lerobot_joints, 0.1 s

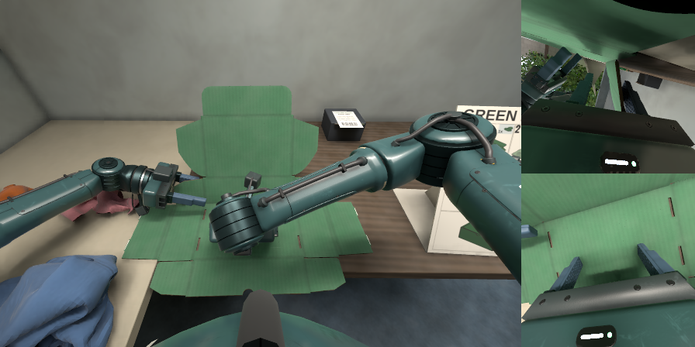R joints 88 8 -105 115 52 -88 112, 391 33 18, 51 0 -86, 1 -100 0, 100. L joints 52 53 -66 84 143 -59 93, 484 143 45, 2 -95 -31, 100 3 -5, 53. Torso joints 308. Base. Head 0 42. Camera 111 0 442, 74 0 -67, 0 -100 0
{"right_j1.pos": 87.8, "right_j2.pos": 7.7, "right_j3.pos": -105.0, "right_j4.pos": 114.9, "right_j5.pos": 52.2, "right_j6.pos": -87.9, "right_j7.pos": 112.0, "right_grip.pos": 91, "left_j1.pos": 52.1, "left_j2.pos": 52.8, "left_j3.pos": -66.2, "left_j4.pos": 84.4, "left_j5.pos": 143.4, "left_j6.pos": -59.1, "left_j7.pos": 92.9, "left_grip.pos": 48, "t1.pos": 307.6, "forward.pos": 0.0, "left.pos": 0.0, "turn_left.pos": 0.0, "pan.pos": 0.0, "tilt.pos": 42.0}

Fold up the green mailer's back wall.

{"right_j1.pos": 86.9, "right_j2.pos": 7.8, "right_j3.pos": -105.8, "right_j4.pos": 113.9, "right_j5.pos": 51.9, "right_j6.pos": -86.9, "right_j7.pos": 111.9, "right_grip.pos": 91, "left_j1.pos": 52.6, "left_j2.pos": 53.8, "left_j3.pos": -66.0, "left_j4.pos": 86.1, "left_j5.pos": 143.4, "left_j6.pos": -58.6, "left_j7.pos": 94.2, "left_grip.pos": 31, "t1.pos": 305.8, "forward.pos": 0.0, "left.pos": -0.1, "turn_left.pos": 0.0, "pan.pos": 0.1, "tilt.pos": 41.9}
